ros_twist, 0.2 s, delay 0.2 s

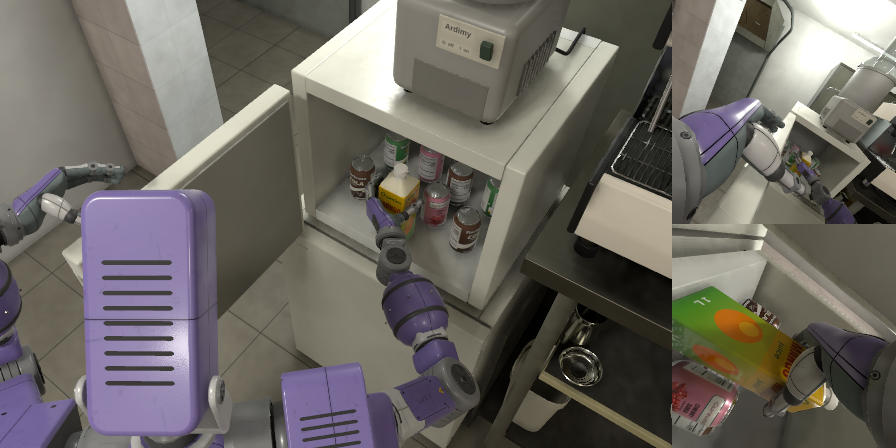R 674 -431 150, 72 -70 -2, 70 72 0, 91, tips 15 -4 125, 21 102 125, 4 103 125, -12 103 122. L 454 105 478, -4 -93 -36, -98 11 -16, 92, tips 15 7 124, 21 -99 126, 4 -101 125, -13 -100 122. Camera -210 -175 1155, 63 -7 -77, -15 -99 -3

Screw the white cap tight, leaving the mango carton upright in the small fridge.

right_twist: {linear: {x: 0.000, y: 0.000, z: 0.000}, angular: {x: 0.00, y: 0.00, z: 0.00}}
right_gripper: {position: 0.078}
right_thumb: {thumb_x: 0.000, thumb_y: 0.014, thumb_z: 0.001}
right_index: {index_x: 0.000, index_y: -0.013, index_z: 0.001}
right_middle: {middle_x: 0.000, middle_y: -0.015, middle_z: 0.000}
right_ring: {ring_x: 0.000, ring_y: -0.014, ring_z: 0.000}
left_twist: {linear: {x: 0.009, y: -0.056, z: 0.088}, angular: {x: 0.41, y: -0.04, z: -0.04}}
left_gripper: {position: 0.057}
left_thumb: {thumb_x: 0.000, thumb_y: -0.023, thumb_z: 0.001}
left_index: {index_x: 0.000, index_y: 0.017, index_z: 0.001}
left_middle: {middle_x: 0.000, middle_y: 0.030, middle_z: 0.000}
left_ring: {ring_x: 0.000, ring_y: 0.027, ring_z: 0.000}
